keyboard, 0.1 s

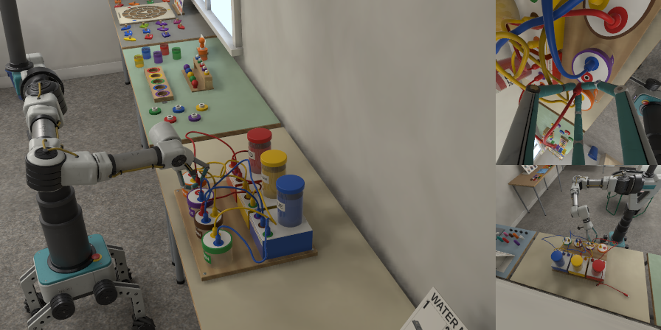R -206 1074 1590, 23 85 46, -97 26 1, 12, tips 0 -12 198, 11 7 198, -11 6 197. Base. Camera 1224, -2 54 84, 100 3 0

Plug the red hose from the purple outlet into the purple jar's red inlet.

> f2 k1 j1 x12
